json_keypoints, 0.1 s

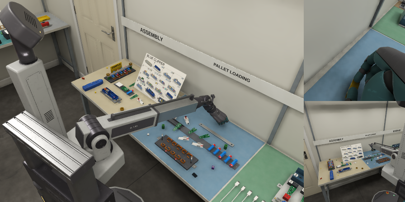R 827 -376 840, 34 -2 -94, -4 -100 0, 0, tips 18 34 104, 19 60 104, 7 35 82, -8 30 74, -18 31 66. Base. Camera -443 -713 2065, 62 45 -65, 59 -81 -1
{"arm": {"points": [786.7, -373.8, 953.1, 827.7, -365.7, 840.2, 826.9, -385.7, 840.2], "thumb": [17.9, 33.9, 104.1], "index": [18.5, 60.5, 104.3], "middle": [6.6, 34.6, 81.7], "ring": [-8.3, 30.3, 73.6], "little": [-17.5, 31.3, 65.9]}, "base": [0.0, 0.0, 0.000]}

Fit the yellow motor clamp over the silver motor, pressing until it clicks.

{"arm": {"points": [779.6, -354.2, 980.7, 820.6, -345.9, 867.8, 819.9, -365.8, 867.8], "thumb": [17.6, 34.0, 103.3], "index": [18.5, 58.5, 103.3], "middle": [6.6, 34.5, 81.5], "ring": [-8.5, 30.4, 73.4], "little": [-17.0, 31.5, 66.5]}}
